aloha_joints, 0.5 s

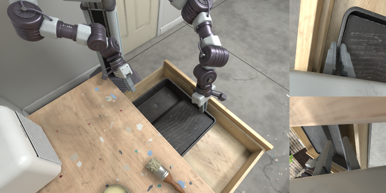R joints 78 -18 -111 85 -44 -42 -135, 447 273 109, 45 45 -77, -54 -54 -64, 27. L joints 41 64 -47 62 -59 -25 -63, 497 623 49, 25 23 -94, 71 -70 2, 10. Torso joints 727. Camera 866 361 785, -50 -3 -86, -8 100 0
[0.708, 1.125, -0.821, 1.085, -1.025, -0.432, -1.094, 0.09, 1.358, -0.308, -1.943, 1.479, -0.765, -0.737, -2.357, 0.26, 0.727]

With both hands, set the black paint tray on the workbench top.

[0.710, 1.128, -0.823, 1.095, -1.036, -0.443, -1.091, 0.00, 1.335, -0.322, -1.970, 1.426, -0.723, -0.725, -2.387, 0.26, 0.726]
